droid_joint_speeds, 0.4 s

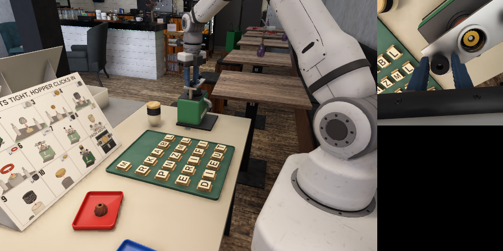R joints 28 40 81 0 59 -11, 610 -294 199, 1 0 -100, -29 -96 0, 32. Torso joints 506. Base. Camera 107 525 500, 47 -75 -46, -84 -54 2

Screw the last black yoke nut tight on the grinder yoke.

[0.00, 0.00, 0.00, 0.00, 0.01, -2.24, 0.71, 0.000, 0.000, 0.000, 0.000]
